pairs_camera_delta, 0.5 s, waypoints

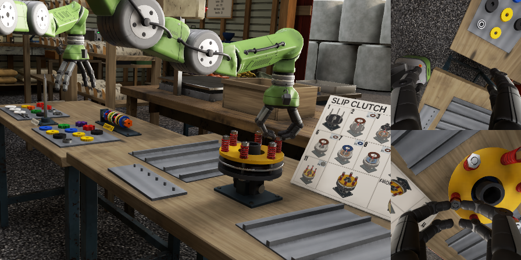R 224 25 1188, -6 97 22, -100 -6 -2, 14, tips 18 -15 131, 18 15 131, -18 12 130, -18 -12 130. L -438 -164 1588, -5 97 22, 46 -18 87, 126, tips 19 74 147, 18 -74 147, -18 -74 146, -18 74 147. Base. Camera 1250, 6 -97 -22

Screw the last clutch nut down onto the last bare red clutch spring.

R: position x=+16 y=+4 z=-9 rotation rx=-3.6 ry=+62.1 rz=+13.7 grip=-3 thumb thumb_x=+0 thumb_y=+2 thumb_z=+0 index index_x=+0 index_y=-2 index_z=-1 ring ring_x=+0 ring_y=-1 ring_z=+0 | L: position x=+0 y=+0 z=+0 thumb thumb_x=+0 thumb_y=-1 thumb_z=+1 index index_x=+0 index_y=+1 index_z=+0 middle middle_x=+0 middle_y=+0 middle_z=+0 ring ring_x=+0 ring_y=+1 ring_z=-1 | base forward=+0 left=+0 turn_left=+0.0
